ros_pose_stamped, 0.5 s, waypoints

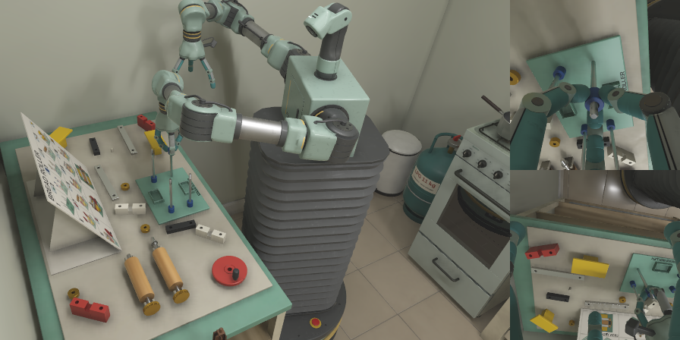R 399 -299 1099, 0 0 -100, 0 100 0, 142, tips 0 -82 147, 71 41 147, -71 41 147. L 480 -79 957, -2 2 -100, -81 -58 0, 13, tips 0 13 146, 12 -7 146, -14 -8 146. Base. Camera 480 1108 1847, -19 -75 -63, -98 17 9
right_pose: {position: {x: 0.3989, y: -0.2991, z: 1.0994}, orientation: {x: 0.000, y: -1.000, z: 0.000, w: 0.001}}
right_gripper: {position: 0.1421}
right_thumb: {thumb_x: 0.0000, thumb_y: -0.0818, thumb_z: 0.1467}
right_index: {index_x: 0.0707, index_y: 0.0408, index_z: 0.1467}
right_middle: {middle_x: -0.0707, middle_y: 0.0408, middle_z: 0.1467}
left_pose: {position: {x: 0.4797, y: -0.0789, z: 0.9573}, orientation: {x: -0.890, y: 0.456, z: 0.012, w: 0.007}}
left_gripper: {position: 0.0132}
left_thumb: {thumb_x: 0.0000, thumb_y: 0.0132, thumb_z: 0.1459}
left_index: {index_x: 0.0123, index_y: -0.0074, index_z: 0.1457}
left_middle: {middle_x: -0.0142, middle_y: -0.0081, middle_z: 0.1459}
base: {forward: 0.0000, left: 0.0000, turn_left: 0.000}

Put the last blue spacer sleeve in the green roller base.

right_pose: {position: {x: 0.3992, y: -0.2992, z: 1.0992}, orientation: {x: 0.000, y: -1.000, z: 0.000, w: 0.001}}
left_pose: {position: {x: 0.4800, y: -0.0796, z: 0.9002}, orientation: {x: -0.890, y: 0.455, z: 0.012, w: 0.007}}
left_gripper: {position: 0.0000}
left_thumb: {thumb_x: -0.0010, thumb_y: 0.0021, thumb_z: 0.1408}
left_index: {index_x: -0.0017, index_y: -0.0014, index_z: 0.1387}
left_middle: {middle_x: 0.0018, middle_y: 0.0019, middle_z: 0.1359}
base: {forward: 0.0000, left: 0.0001, turn_left: 0.000}
